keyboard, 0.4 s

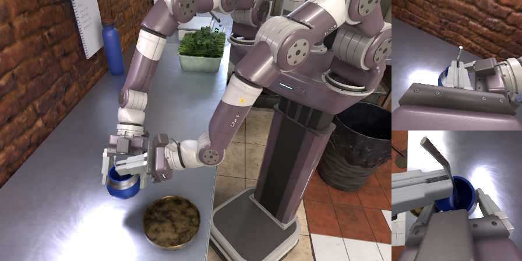R -183 552 458, -8 74 -67, -99 0 12, 91. L -173 482 444, -96 27 -3, -7 -15 99, 4. Camera 667, 1 63 78, 100 -1 0

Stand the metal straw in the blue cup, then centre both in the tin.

R> x15 L> z28
